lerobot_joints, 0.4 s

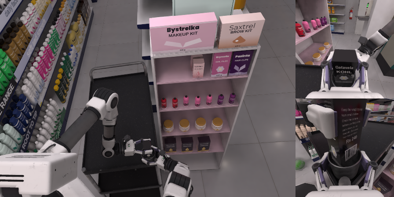R joints 68 -23 42 92 -69 27, 495 207 894, -17 97 -17, 98 18 0, 80. L joints 91 17 115 -54 94 -20, 505 196 983, 77 -61 -19, -62 -79 0, 53. Torso joints 838. Camera 138 -306 2107, 41 50 -76, 69 -72 -10
{"right_j1.pos": 68.2, "right_j2.pos": -22.8, "right_j3.pos": 41.8, "right_j4.pos": 91.5, "right_j5.pos": -68.6, "right_j6.pos": 27.4, "right_grip.pos": 84, "left_j1.pos": 90.6, "left_j2.pos": 16.8, "left_j3.pos": 115.3, "left_j4.pos": -53.7, "left_j5.pos": 93.7, "left_j6.pos": -20.3, "left_grip.pos": 56, "t1.pos": 838.2}

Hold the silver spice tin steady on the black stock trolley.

{"right_j1.pos": 68.2, "right_j2.pos": -22.7, "right_j3.pos": 41.7, "right_j4.pos": 91.4, "right_j5.pos": -68.6, "right_j6.pos": 27.6, "right_grip.pos": 75, "left_j1.pos": 85.4, "left_j2.pos": 15.1, "left_j3.pos": 109.7, "left_j4.pos": -52.4, "left_j5.pos": 94.9, "left_j6.pos": -18.6, "left_grip.pos": 43, "t1.pos": 838.1}
